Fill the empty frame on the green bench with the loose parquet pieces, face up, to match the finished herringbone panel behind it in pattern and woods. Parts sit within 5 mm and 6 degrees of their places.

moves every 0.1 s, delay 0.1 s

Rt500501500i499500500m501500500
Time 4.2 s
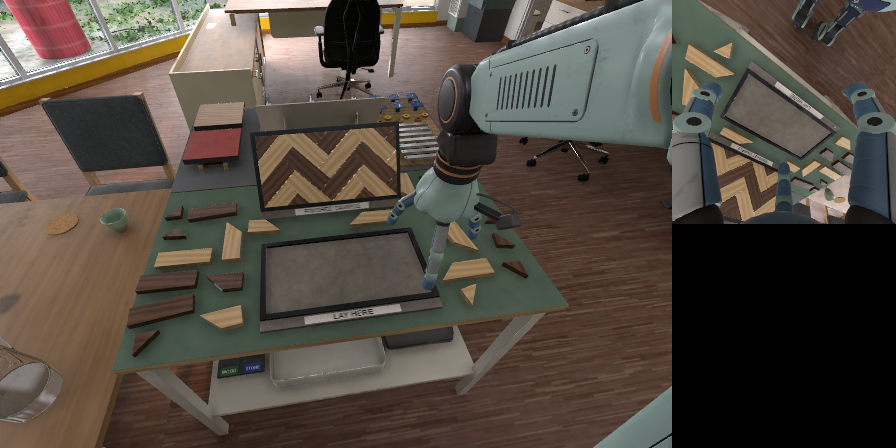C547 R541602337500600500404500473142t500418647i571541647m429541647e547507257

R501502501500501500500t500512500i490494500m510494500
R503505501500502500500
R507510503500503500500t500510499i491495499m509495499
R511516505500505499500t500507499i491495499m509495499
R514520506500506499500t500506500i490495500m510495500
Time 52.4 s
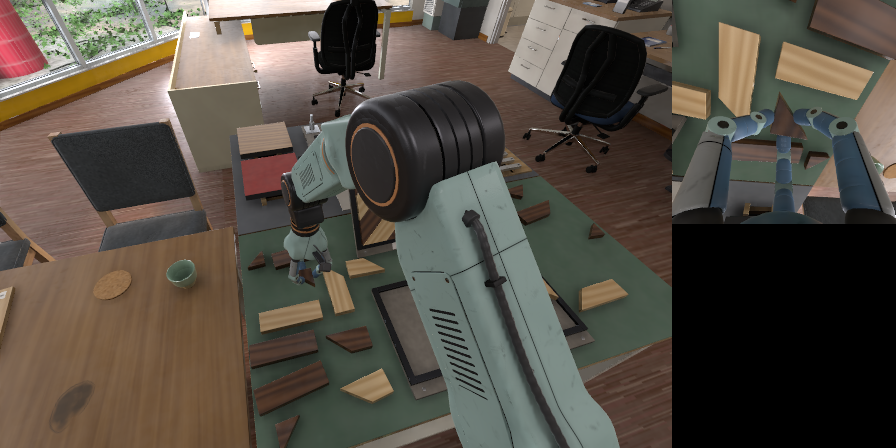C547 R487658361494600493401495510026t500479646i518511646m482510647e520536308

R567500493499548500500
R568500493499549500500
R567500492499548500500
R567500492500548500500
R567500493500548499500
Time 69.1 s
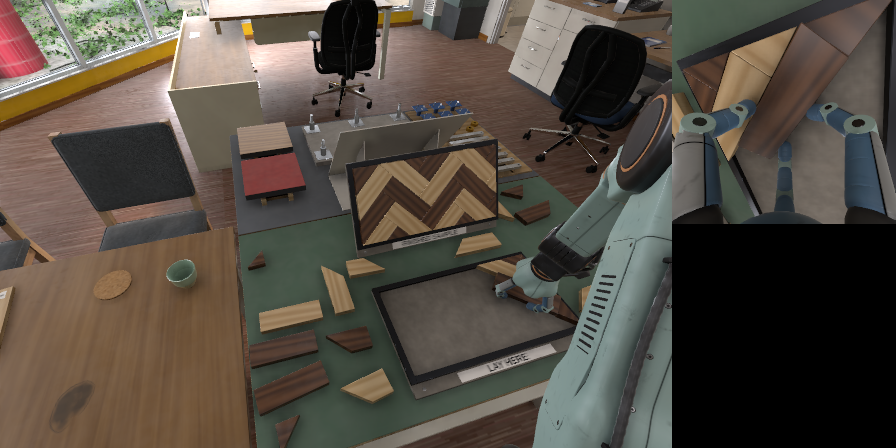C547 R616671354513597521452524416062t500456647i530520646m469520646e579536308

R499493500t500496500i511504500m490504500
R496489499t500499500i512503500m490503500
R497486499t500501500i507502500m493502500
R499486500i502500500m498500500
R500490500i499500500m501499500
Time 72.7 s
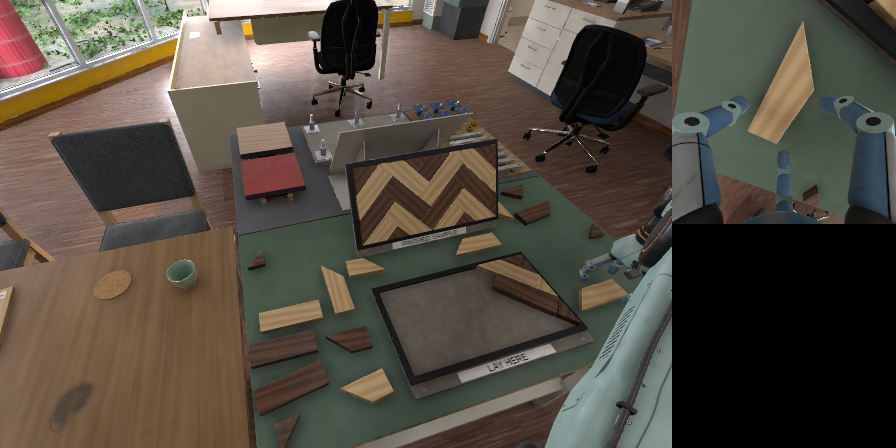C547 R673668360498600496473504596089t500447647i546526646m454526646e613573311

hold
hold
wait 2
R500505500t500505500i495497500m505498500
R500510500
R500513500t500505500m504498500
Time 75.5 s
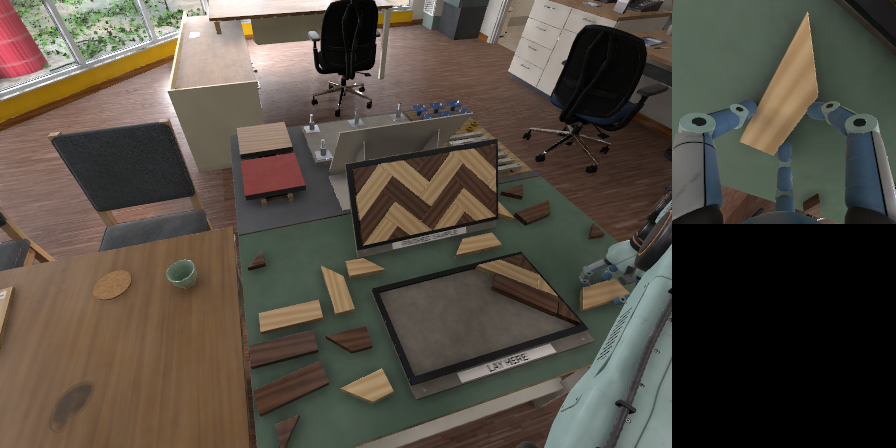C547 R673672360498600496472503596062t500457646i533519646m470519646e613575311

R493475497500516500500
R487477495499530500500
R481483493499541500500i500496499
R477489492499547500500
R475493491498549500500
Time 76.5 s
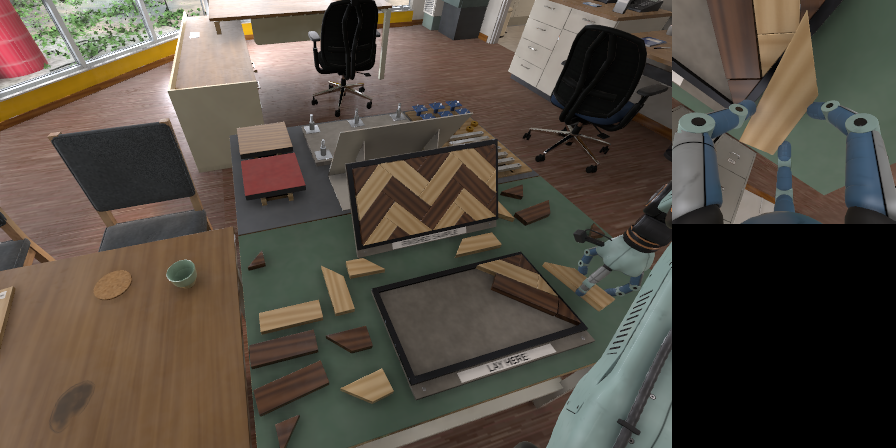C547 R652660352494600499592506538062t500457646i533519646m470519646e602550307

R475499490499550502500
R475499490499550502500t500505500i497498499m503496499
R475500490499550502500t500504500i497498499m503498499
R475499490500549502500t500503501i497498501m502499501
R475499491500549502500t500503501m502499501
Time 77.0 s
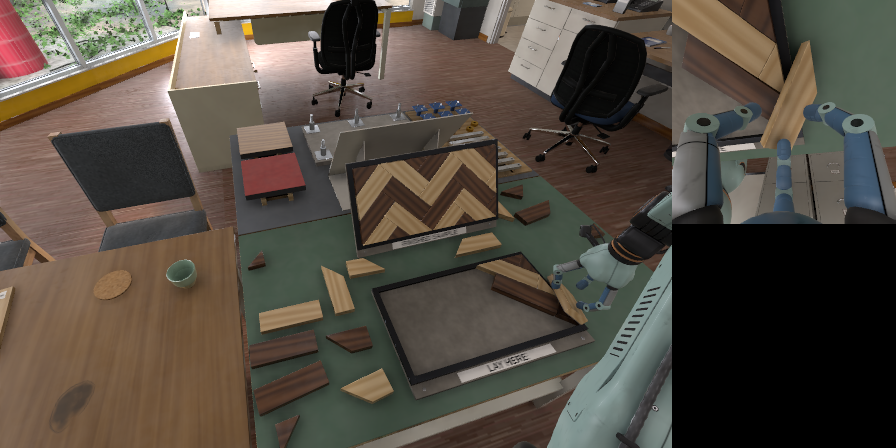C547 R640659348492600504589509455052t500463646i529517645m473515645e595540303

R481500493500538501500t500504501i497498501m502499501
R492500496500518501500t500505500i496498500m503498500
R499500499t500505500i495497500m504498500
Rt500505500i496497500m504498500
Rt500505500i496497500m504498500
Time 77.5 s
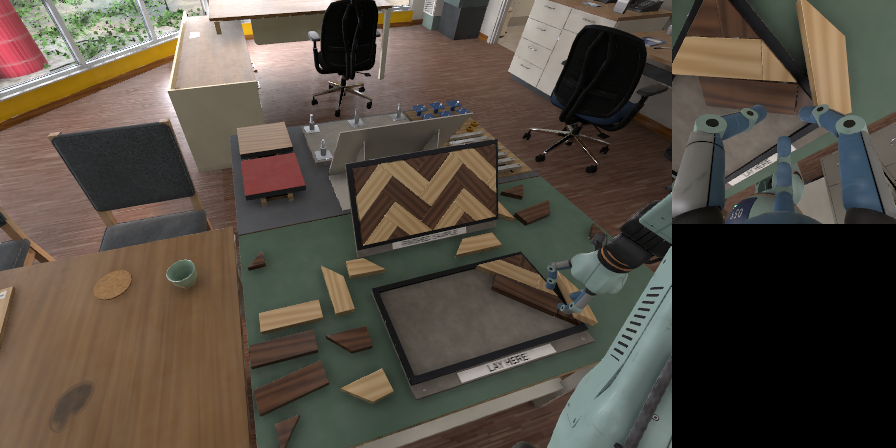C547 R632659345493599508554511416042t500469647i524514647m477514646e590535300

R500500500500500500500t500505500i495497500m504498500
Rt500505500m504498500
Rt500505500i495498500m504498500
Rt500505500i495498500m504497500
Rt500505500i495497500m504497500
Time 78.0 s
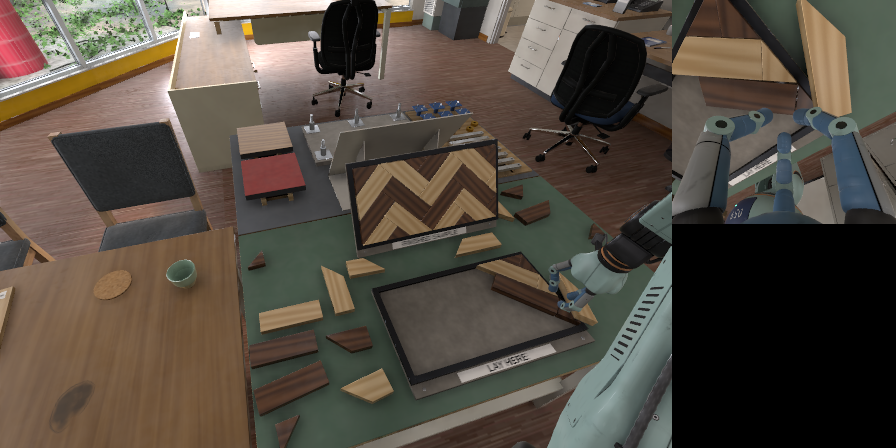C547 R632659345493599508554511416026t500478647i517510647m483510646e590535301

Rt500505500i495497500m504497500
Rt500505500i495497500m504498500
Rt500505500i495497500m504498500
Rt500505500i495497500m504498500
Rt500505500i495497500m504498500
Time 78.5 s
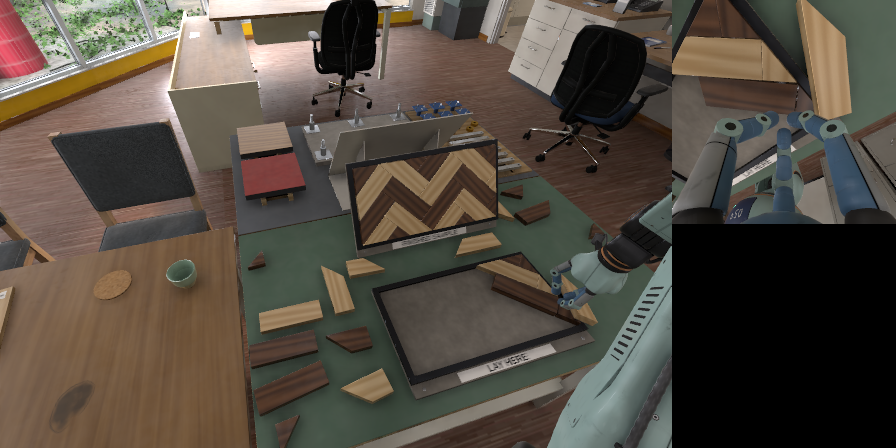C547 R632659345493599508554511416011t500485647i510506647m488507647e590535301

Rt500505500i495497500m504497500
Rt500505500i495497500m504497500
R501500500500499500500t500493500i508505499m494503500
R507500501501493502500t500481500i518510499m483510500
R517500502502486505500t500470500i529517499m476515500
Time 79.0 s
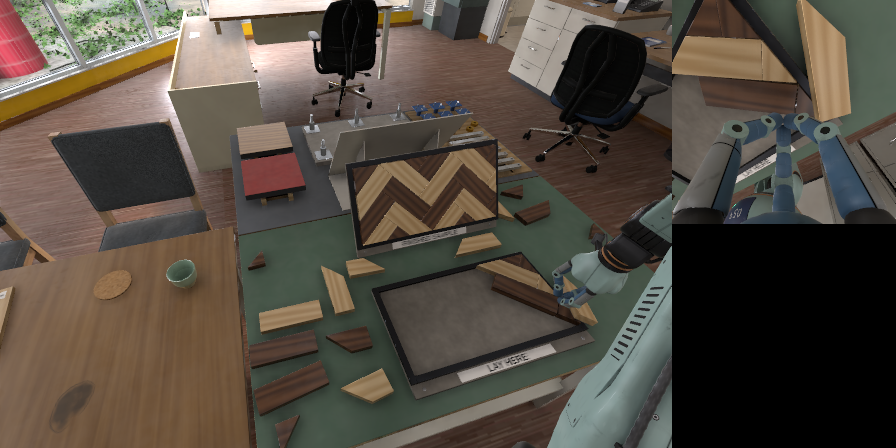C547 R633659345492599508555511417008t500487647i509505647m489506647e591535301

R531501505503476510500t500468500i532518500m471517500
R542501507502467513500t500475500i525514500m476514500
R544502508501464514500t500485499
R539502507500468513500t500494499
R527502504500477509500
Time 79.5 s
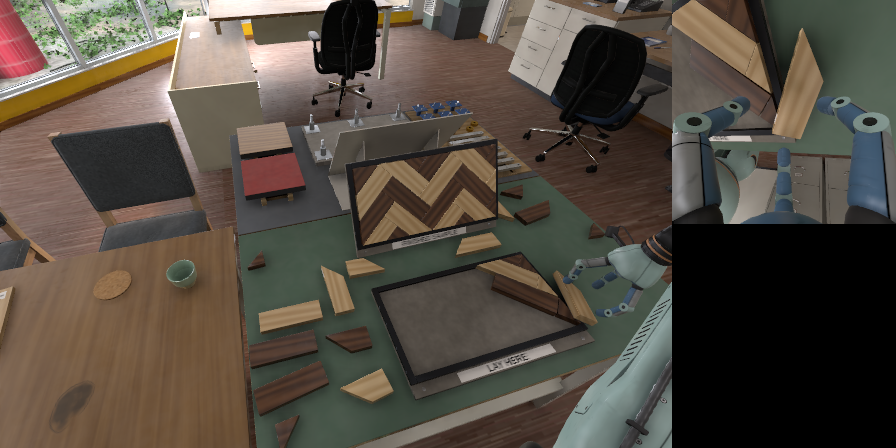C547 R651659348469595501586529457086t500448647i544525647m456525647e607553303

R516503502499486505500
R504508501499493503500
R497513499
R495513499
R496511499
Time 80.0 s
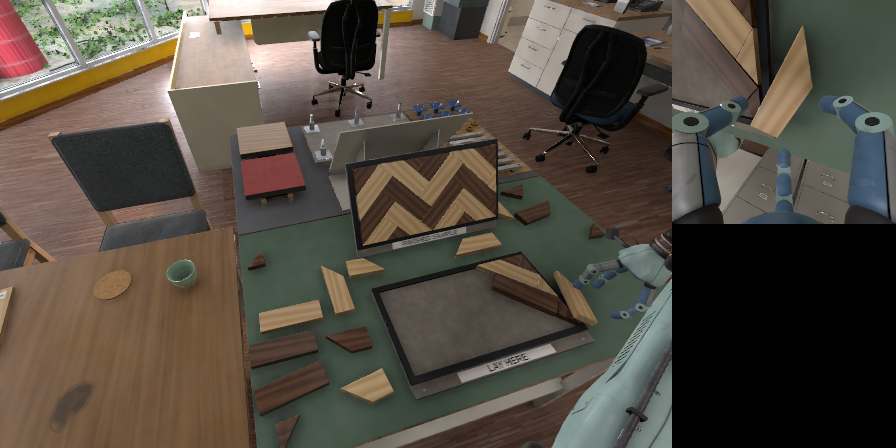C547 R656662348462592493590535473089t500447646i546526647m455526647e616570306

R498506499
hold
hold
R500500500
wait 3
R498505499t500505500i496498500m504498500
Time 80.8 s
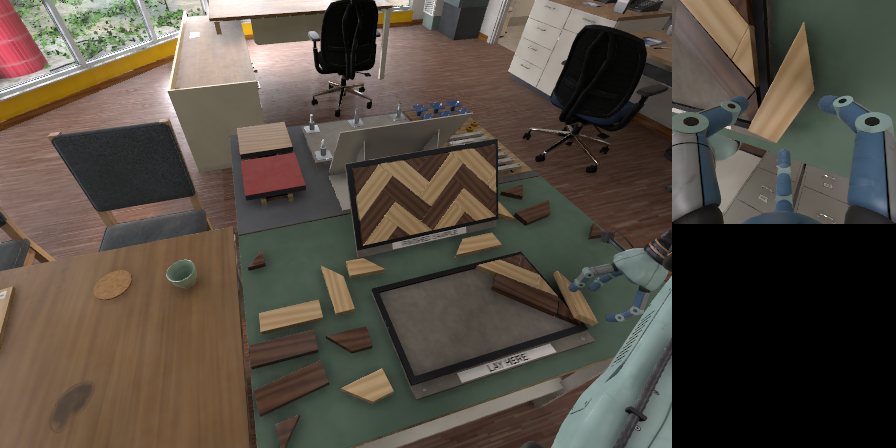C547 R655665348462592494590535473089t500447646i546526647m455526647e616570306

R497510499
R496512499t500505500i496498500
R496512499t500505500i496498500m504497500
R497508499t500505500i496498500m504497500
R498505499t500505500i496498500m504497500
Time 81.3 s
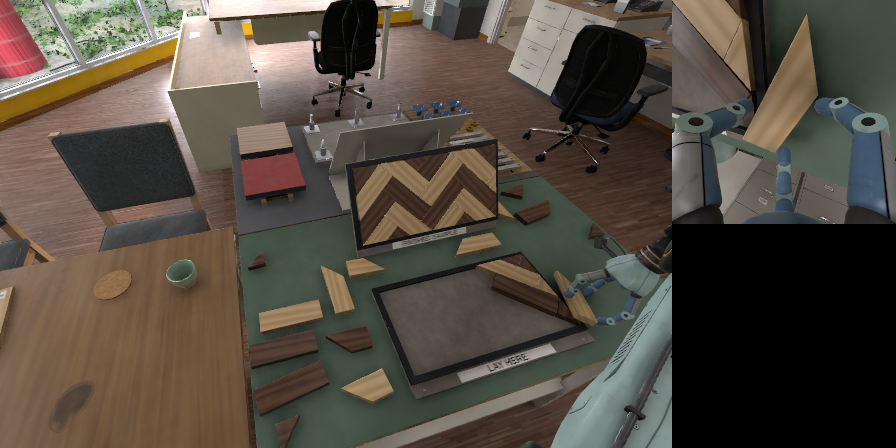C547 R653671347462592493590535473077t500454646i541523647m459523647e616571307

R499502500t500505500i496497500m505498500
Rt500505500i496497500m505498500
Rt500499500i495497500m505497500
Rt500499500i500500499m505496500
Ri501500500
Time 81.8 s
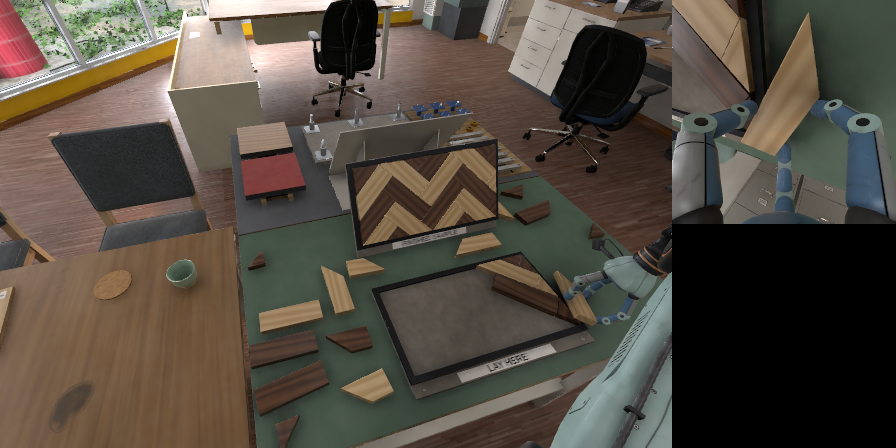C547 R653671347462592494590535473067t500457647i536521647m465521647e616571307

Rt500502500i498499500m502498499
Rt500506499i494496499m504497498
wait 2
Rm502496499
Ri498497500m502496500
Rm501496500
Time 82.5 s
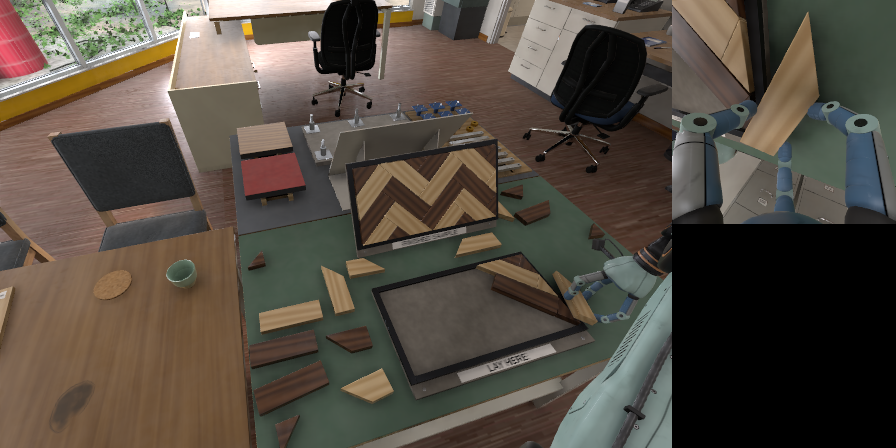C547 R653671347462592494590535473062t500458647i532520646m469519646e616571307

hold
hold
R500492500i499496499
R499484500500501499500
R496478498500506499500
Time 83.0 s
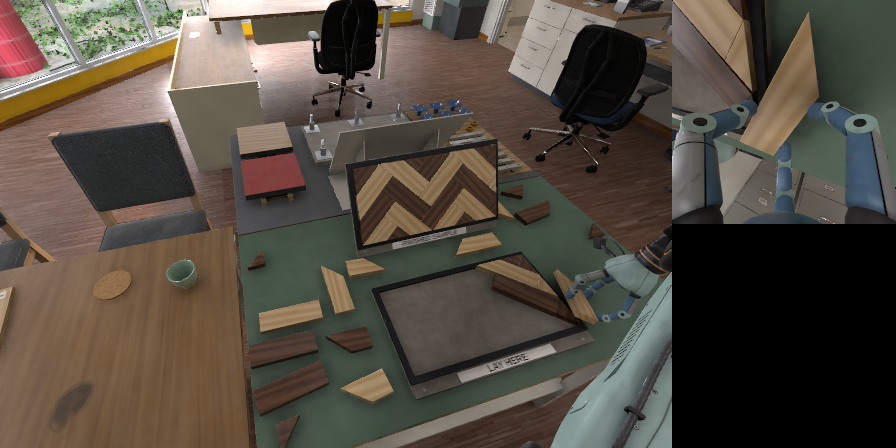C547 R653669347462592494590535473062t500458647i532520646m469519646e615570307

R491476497501514498500
R483480495501526496500
R475486493500537495500
R470491492499542495500
R468495491499543494500
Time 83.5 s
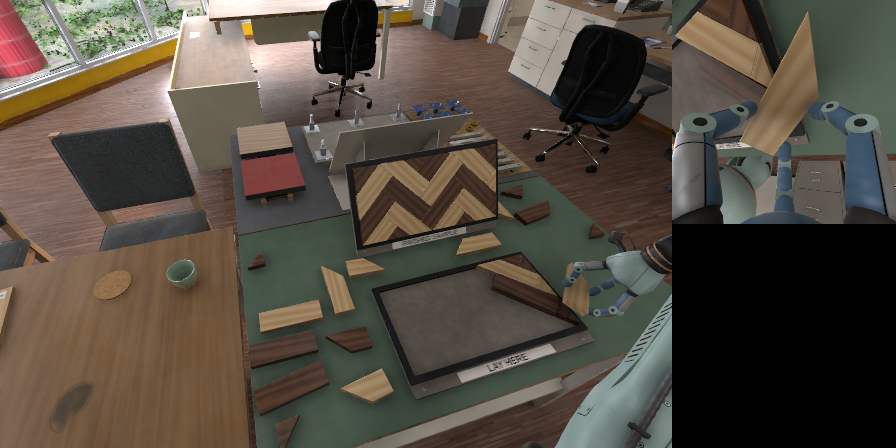C547 R644660345470595510570529435062t500457647i532519646m469519646e607550302

R467499492498544494500
R467501492496544495500
R468502492495543496500i500496500m501496499
R468504493495543496500
R470507494495541497500i497498499m503497499
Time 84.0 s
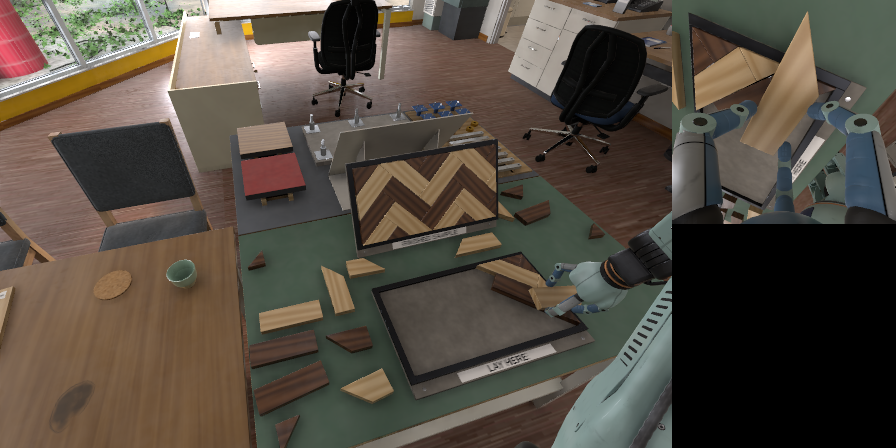C547 R627660341494598520500520402062t500457647i533519646m469519646e590532296

R475509495495536499500
R482507497496527500500
R489505498497517500500
R495502499498508500500
hold
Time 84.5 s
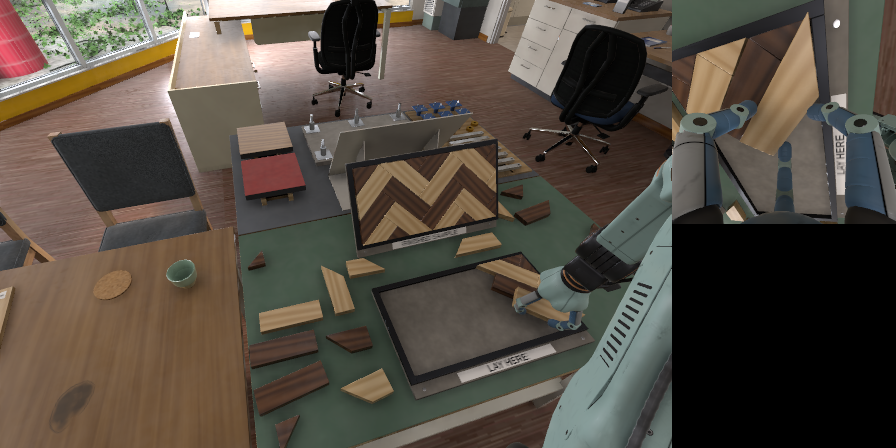C547 R617663339504599514453514413061t500457647i531520646m469519646e580528298

hold
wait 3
Ri499497500
hold
hold
R499504499
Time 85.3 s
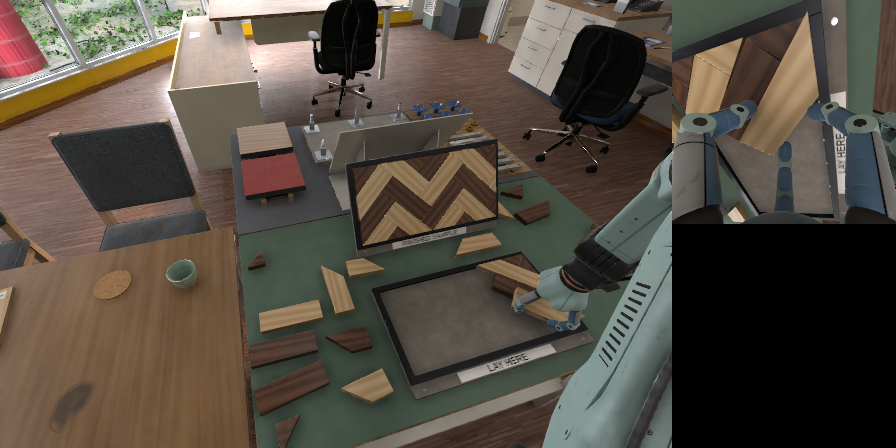C547 R617663339505599513451513414061t500457647i532520646m469519646e580528299

R499508498500501499500
R499509498
R500508499
R500508500
R500508500
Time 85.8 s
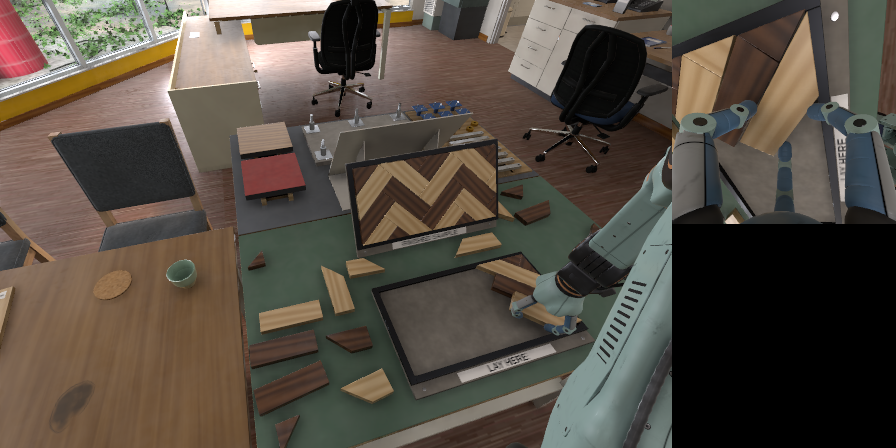C547 R617667338506599513451514414061t500457647i532519646m469519646e581530301

R501506500
R503504500
R504502500
R503501500
R502501500
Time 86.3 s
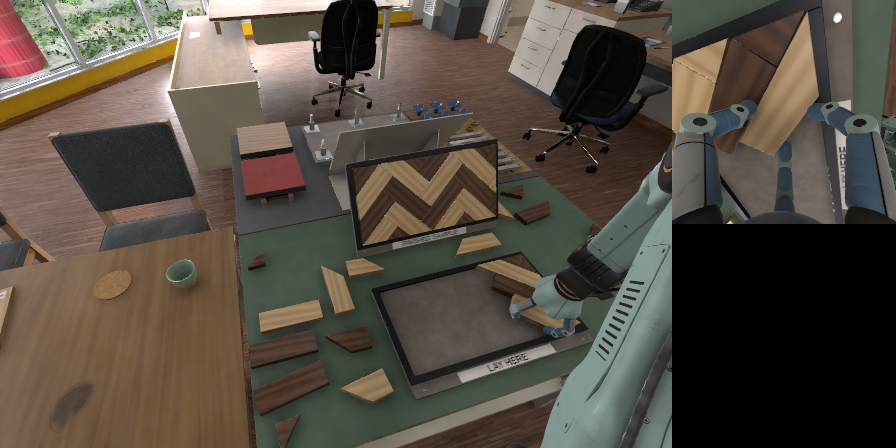C547 R618670338506599513451514414061t500457647i532519646m469519646e583532302

R501500500
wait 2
R500500500t500504500i498498500m502498500
Rt500501500i499499500m501499500
Rt500499500i501501500m499500500
Rt500497500i503502500m497501500
Rt500495500i505502500m495503500
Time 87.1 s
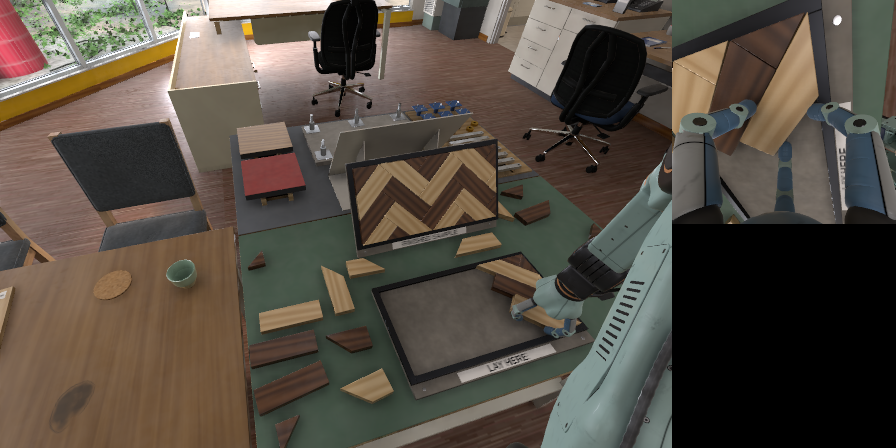C547 R618670338506599513451514414063t500456647i532520646m469520646e583533302

Ri508503500m491504500
Rt500499500
hold
R501500501
R502500502m499500500
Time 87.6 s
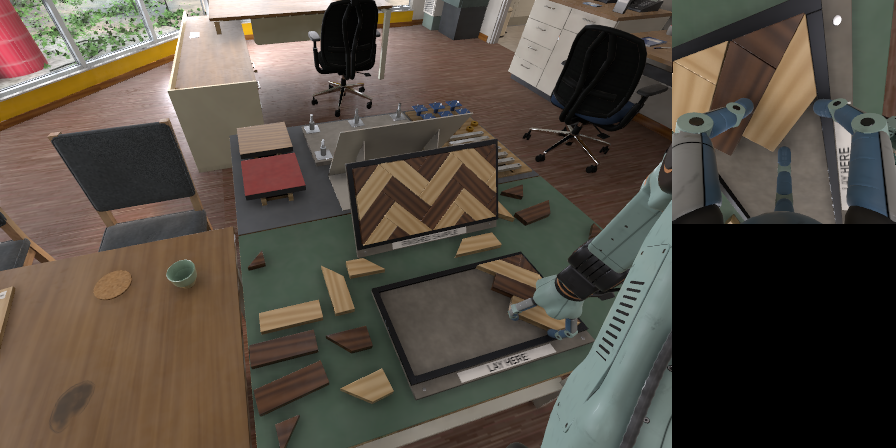C547 R618670338506599513451514414077t500453647i540523646m460524646e583532302

R503500502
R501497501
R499493499
R498489498
R499486499
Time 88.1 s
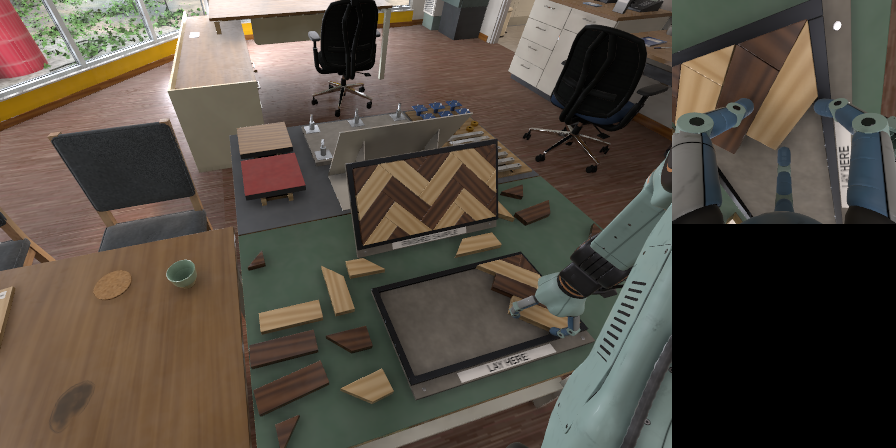C547 R619668339506599513451514414077t500453647i540524646m460523646e583532302

R500486500
R500490500
R500494500
hold
hold
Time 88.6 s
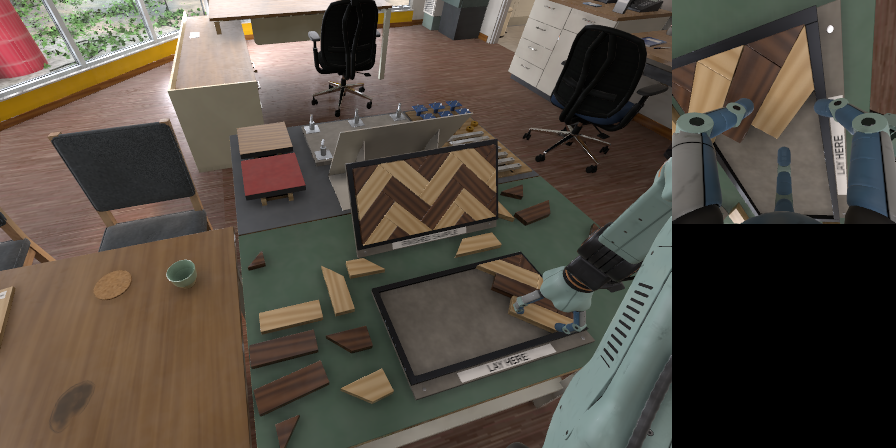C547 R619663339506599513451514414077t500453647i540524646m460523646e580528298

hold
R492478500500493500500t500512500i490494500m510494500
R482453500499483500500
R467429499498471500500t500512499i490494500m510494500
R454419499496460500500t500503499i496498499m504498499
R446447499495455500500t500504499i495497499m505497499
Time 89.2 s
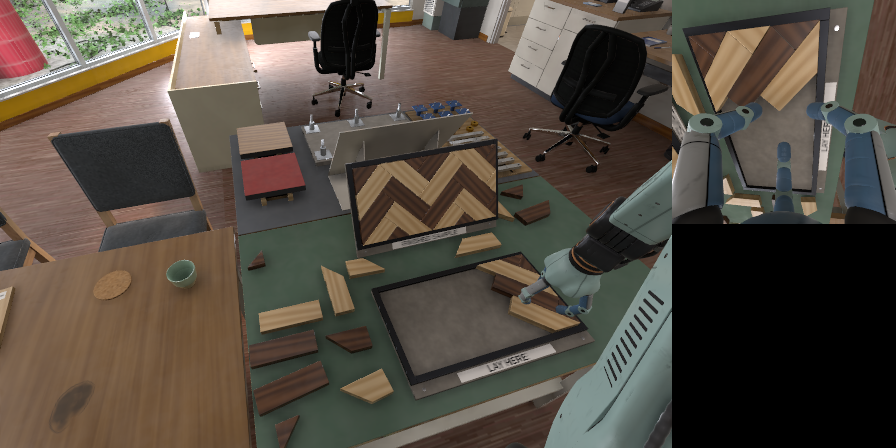C547 R610644339503599513474513404056t500465647i531518646m469518646e569518287

R443483499495453500500t500501500i499499500m501499500
R441499501496452500500t500504500i496498500m504498500
R441501500497452499500t500499501i501501501m499501501
R440501499497452498500t500502499i496498499m504498499
R440501499498452498500t500499500i501500500m499500500
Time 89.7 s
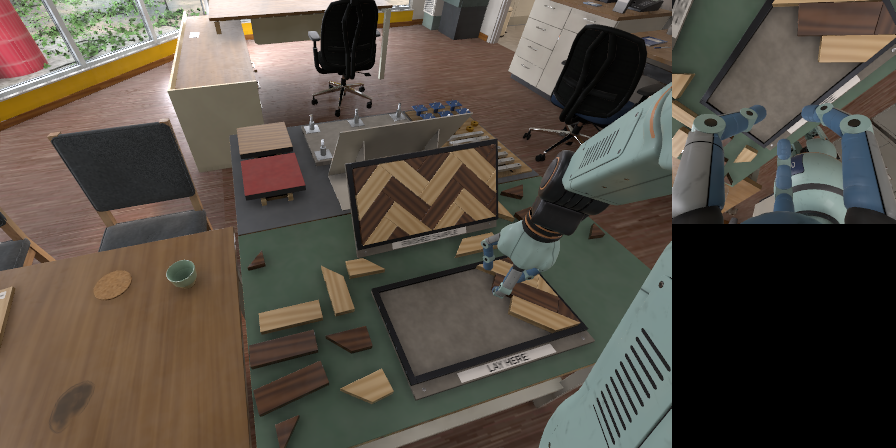C547 R583631339498600506549506413047t500469646i527516646m473516646e554511276

R440501499498451498500
R439501499499451497500t500499501i502501501
R440500499500453497500
R441499499501453498500
R446499499501455498500
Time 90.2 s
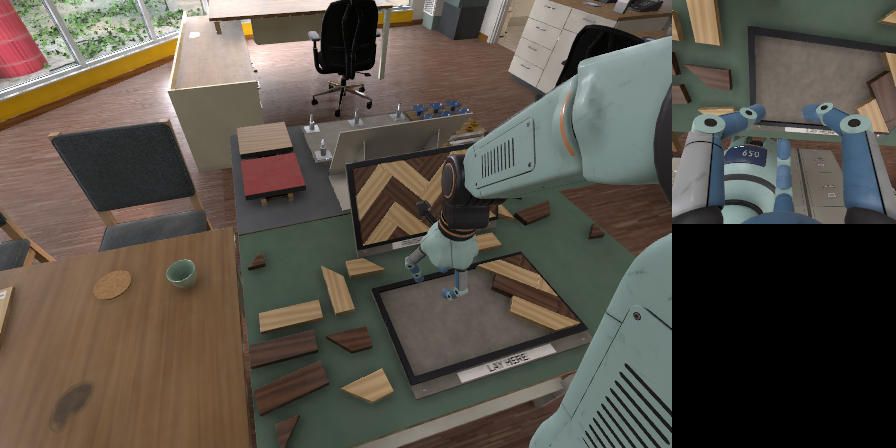C547 R551631338502600502599498486048t500468646i528516646m472516646e546510273

R453500499501460499500
R466500499501470500500
R478500499501480500500
R490500500
R497500500500497501500
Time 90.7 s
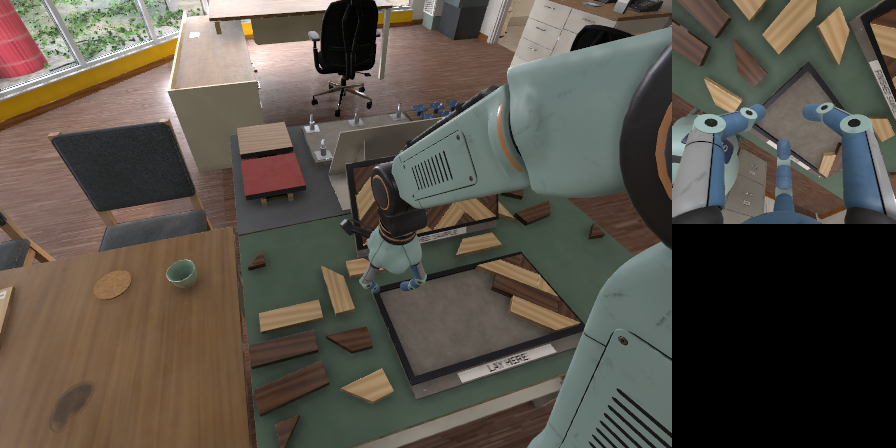C547 R526631338504600507583493555049t500468647i528516647m472516646e542510272

hold
hold
hold
R500505499e500505500
R500513499e500513500
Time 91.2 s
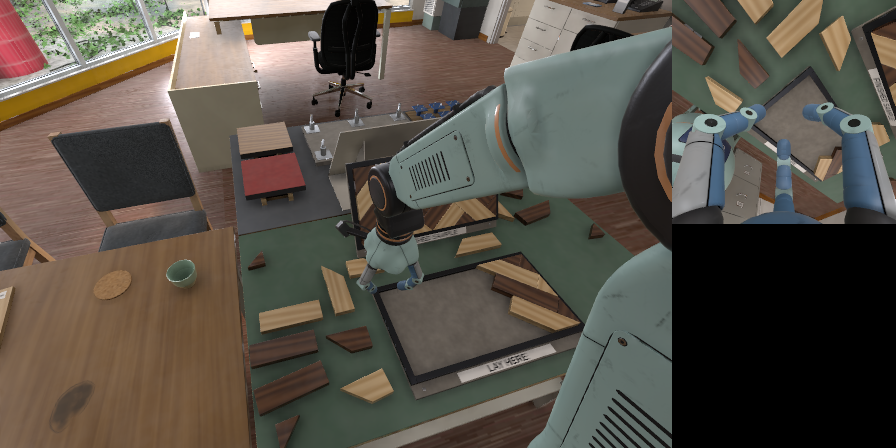C547 R525631338503600507582494558049t500468647i528516647m472516646e542510272

R500520498e500521499
R500523498500500500500e500524499
R500523500e500524500
R500520502e500522499
R500518501e501521498
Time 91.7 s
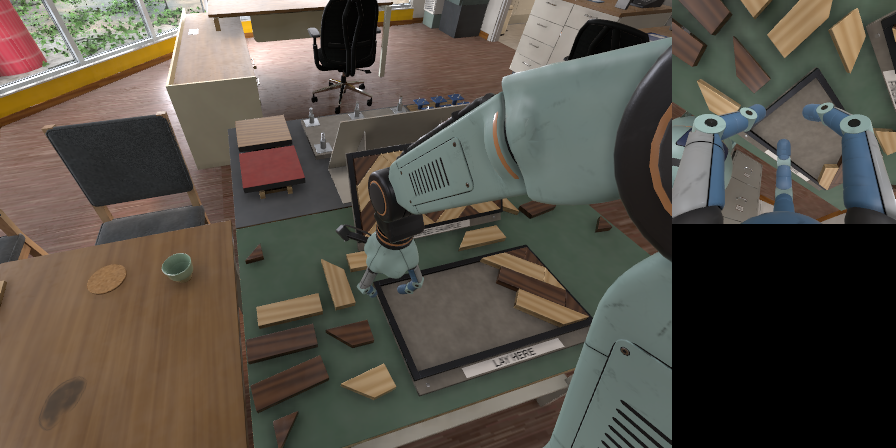C547 R525632337503600506582494558049t500468647i528516647m472516646e542511272

R500520500e500521499
R499520500e500521500
R499519501e500520500
R500519501e500520500
R500519501e500520500
